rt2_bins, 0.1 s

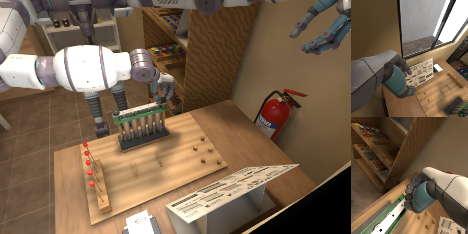R 510 228 246, 1 0 -100, -37 93 0, 23, tips 21 35 153, 34 77 155, 9 79 155. L 809 542 596, -26 -47 -85, -96 21 18, 42, tips 22 -27 153, 30 -89 155, 6 -89 154. Base. Camera 1145 -17 807, -63 32 -71, 41 91 4

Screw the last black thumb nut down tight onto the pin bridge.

0 128 128 128 128 128 111 240 128 134 126 128 125 127 128 126 127 128 128 128 128 128 128 164 128 128 128 128 128 128 128 128 128 128 128 128
